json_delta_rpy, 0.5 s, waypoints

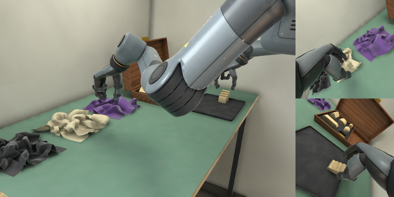R 333 -496 862, -6 0 -100, 100 0 -6, 57, tips 17 10 124, 27 83 125, 6 84 125, -13 40 66. L 606 71 910, 1 -2 -100, -100 -1 -1, 40, tips 17 -18 124, 26 -75 124, 6 -75 125, -13 -40 66. Base. Camera 42 745 1224, 48 -81 -34, -85 -52 4

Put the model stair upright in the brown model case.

{"right": {"position": {"x": 0.0, "y": 0.0, "z": -38.0}, "rotation": {"roll": 0.0, "pitch": 0.3, "yaw": 0.1}, "thumb": {"thumb_x": 0.1, "thumb_y": -0.2, "thumb_z": 0.0}, "index": {"index_x": 0.1, "index_y": 0.2, "index_z": 0.0}, "middle": {"middle_x": 0.0, "middle_y": 0.2, "middle_z": 0.0}, "ring": {"ring_x": -0.1, "ring_y": 0.0, "ring_z": 0.1}}, "left": {"position": {"x": 1.0, "y": -0.7, "z": -0.1}, "thumb": {"thumb_x": -0.1, "thumb_y": -0.1, "thumb_z": 0.0}, "index": {"index_x": -0.1, "index_y": -0.1, "index_z": 0.0}, "middle": {"middle_x": 0.0, "middle_y": -0.1, "middle_z": 0.0}, "ring": {"ring_x": -0.1, "ring_y": -0.2, "ring_z": 0.0}}}
